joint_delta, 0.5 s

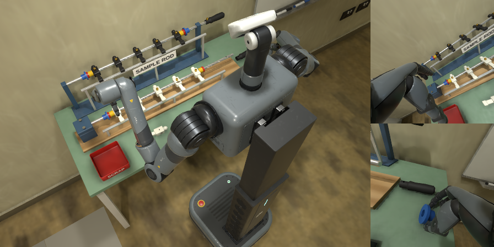R joints 2 47 5 53 85 -46 -23, 448 -598 18, 5 39 -92, 94 -32 -8, 20, tips 17 21 123, 26 72 125, 6 43 71, -13 40 64. L joints 8 20 13 137 24 -109 8, 469 336 372, 0 0 -100, -100 0 0, 96, tips 17 13 122, 29 -106 123, 6 -107 125, -18 -107 121. Torso joints 834. Base. Camera -332 512 1390, 44 -30 -85, -61 -79 -4

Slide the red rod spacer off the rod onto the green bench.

R408542504681442500659506t500496500i500504500m500501503r500500502 L501500500498500501500500 B500500500
